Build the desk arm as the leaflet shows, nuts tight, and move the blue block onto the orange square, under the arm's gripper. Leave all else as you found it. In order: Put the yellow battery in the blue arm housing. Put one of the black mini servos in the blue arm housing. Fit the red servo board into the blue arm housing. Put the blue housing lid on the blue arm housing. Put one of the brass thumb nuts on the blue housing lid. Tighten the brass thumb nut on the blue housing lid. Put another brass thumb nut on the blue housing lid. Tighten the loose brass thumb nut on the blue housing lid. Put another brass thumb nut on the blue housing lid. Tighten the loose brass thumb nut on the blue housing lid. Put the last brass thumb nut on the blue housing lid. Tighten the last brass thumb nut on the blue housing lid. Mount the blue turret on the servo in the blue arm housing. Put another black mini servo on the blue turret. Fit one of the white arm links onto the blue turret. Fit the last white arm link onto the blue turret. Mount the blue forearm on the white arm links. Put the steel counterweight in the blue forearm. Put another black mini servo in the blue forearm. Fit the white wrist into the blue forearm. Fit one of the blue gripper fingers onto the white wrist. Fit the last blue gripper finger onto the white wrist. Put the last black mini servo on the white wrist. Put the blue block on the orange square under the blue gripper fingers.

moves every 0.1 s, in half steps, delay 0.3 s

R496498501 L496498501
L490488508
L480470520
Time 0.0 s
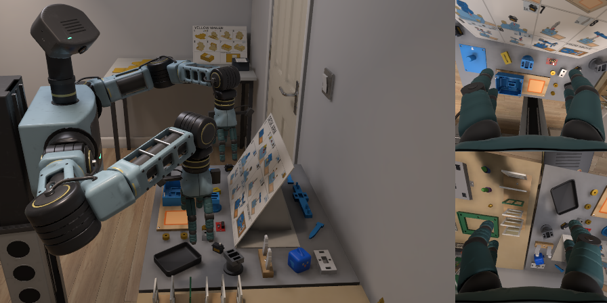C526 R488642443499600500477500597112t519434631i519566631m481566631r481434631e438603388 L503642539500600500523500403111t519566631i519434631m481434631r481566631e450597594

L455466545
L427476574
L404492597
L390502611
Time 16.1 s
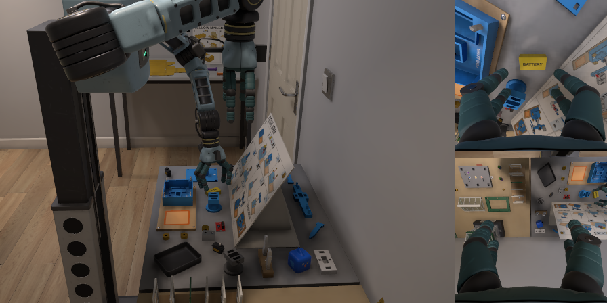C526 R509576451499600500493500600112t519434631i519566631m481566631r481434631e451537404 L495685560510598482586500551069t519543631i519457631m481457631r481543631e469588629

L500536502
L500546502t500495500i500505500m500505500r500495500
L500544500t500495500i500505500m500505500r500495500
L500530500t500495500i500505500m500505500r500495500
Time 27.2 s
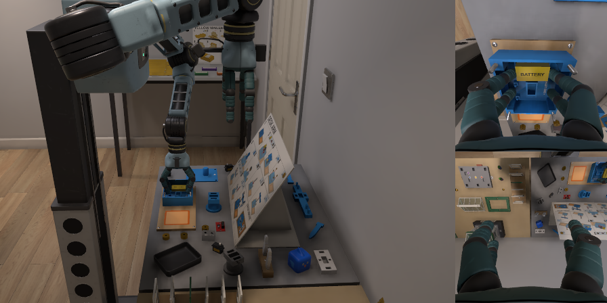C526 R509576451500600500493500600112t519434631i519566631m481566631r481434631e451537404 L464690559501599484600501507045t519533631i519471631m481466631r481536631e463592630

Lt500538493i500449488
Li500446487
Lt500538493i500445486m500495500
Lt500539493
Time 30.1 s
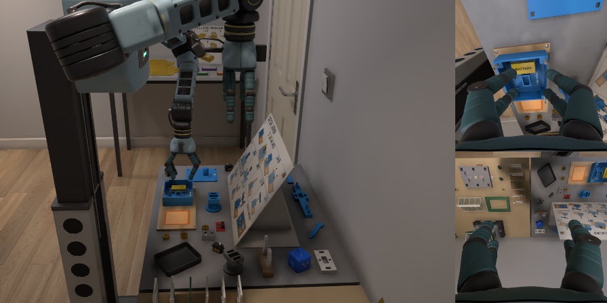C526 R509576450500600500493500600112t519434631i519566631m481566631r481434631e451537404 L471678567498599487599500485041t519528631i519471631m481471631r481529631e468579638

L602508625510584493500t500501501i500499501m500499501r500501501e495468518
L600512623509584491500t500501501i500497501m500497501e497476512
L591524614509580491500e504488502
L580534599507572490500
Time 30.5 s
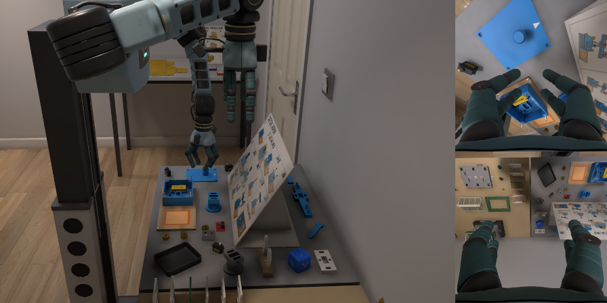C526 R509576451499600500493500600112t519434631i519566631m481566631r481434631e451537404 L487679586496600494583500444026t519522630i519480630m481479630r481521629e470570642

L554528568507552492500
L530516538
hold
hold
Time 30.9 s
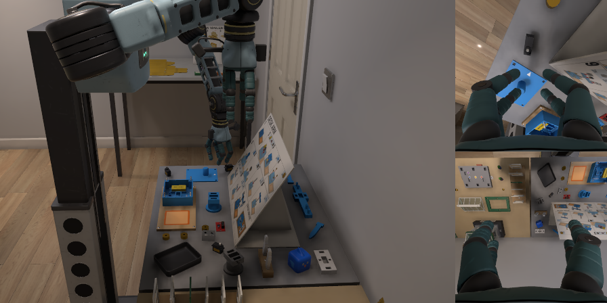C526 R509576451500600500493500600112t519434631i519566631m481566631r481434631e451537404 L501683604499600499553500415034t519525631i519475631m481475631r481525631e470569642

hold
hold
hold
hold
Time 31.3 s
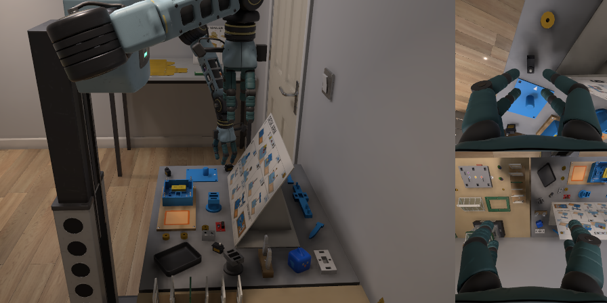C526 R509576451499600500493500600112t519434631i519566631m481566631r481434631e451537404 L504684607500600500545500411034t519525631i519475631m481475631r481525631e471569641

hold
L498500500
L498500498
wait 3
L500518502t500495500i500505500m500505500r500496500
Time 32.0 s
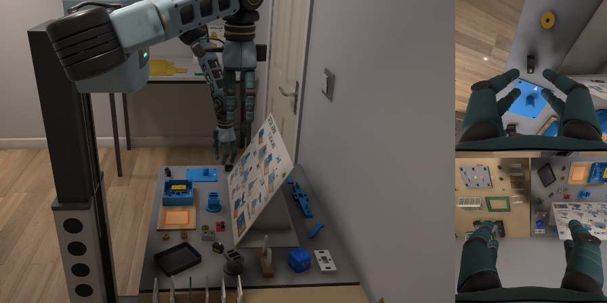C526 R509576451499600500493500600112t519434631i519566631m481566631r481434631e451537404 L504684606500600500545500411034t519525631i519475631m481475631r481525631e471569641

L500536504
L500548504t500495500i500505500m500505500r500496500
L498546504t500495500i500505500m500505500r500496500
L498530502t500495500i500505500m500505500r500496500
L498516502500500500500t500495500i500505500m500505500r500496500
